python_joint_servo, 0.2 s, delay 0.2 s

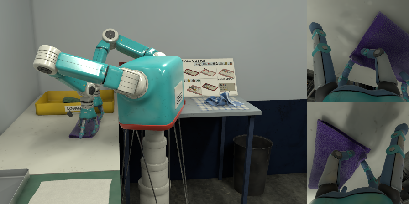R joints 119 28 -119 113 -72 42 88, 356 -62 30, -1 0 -100, -100 -5 1, 25, tips 0 -19 123, 93 0 111, 0 19 123, -96 0 109. L joints 106 46 -111 134 -96 55 108, 296 144 29, 0 0 -100, 100 4 0, 24, tips 0 19 123, 92 0 112, 0 -19 123, -96 0 108. Torso joints 380. Base. Camera -384 1455 573, 25 -93 -26, -97 -26 0
right.servo_j([2.076, 0.484, -2.083, 1.964, -1.258, 0.737, 1.540])
right.gripper.move(0.025)
right.move_thumb(0.000, -0.019, 0.123)
right.move_index(0.093, 0.000, 0.111)
right.move_middle(0.000, 0.019, 0.123)
right.move_ring(-0.096, 0.000, 0.109)
left.servo_j([1.856, 0.806, -1.938, 2.339, -1.674, 0.961, 1.891])
left.gripper.move(0.024)
left.move_thumb(0.000, 0.019, 0.123)
left.move_index(0.092, 0.000, 0.112)
left.move_middle(0.000, -0.019, 0.123)
left.move_ring(-0.096, 0.000, 0.108)
torso.move(0.380)
base.move(0.000, 0.000, 0.000)

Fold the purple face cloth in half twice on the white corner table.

right.servo_j([2.091, 0.507, -2.075, 1.982, -1.246, 0.748, 1.531])
right.gripper.move(0.026)
right.move_thumb(0.000, -0.020, 0.123)
right.move_index(0.096, 0.000, 0.109)
right.move_middle(0.000, 0.020, 0.124)
left.servo_j([1.873, 0.821, -1.925, 2.345, -1.643, 0.969, 1.874])
left.gripper.move(0.026)
left.move_thumb(0.000, 0.021, 0.123)
left.move_index(0.096, 0.000, 0.109)
left.move_middle(0.000, -0.021, 0.123)
left.move_ring(-0.097, 0.000, 0.108)
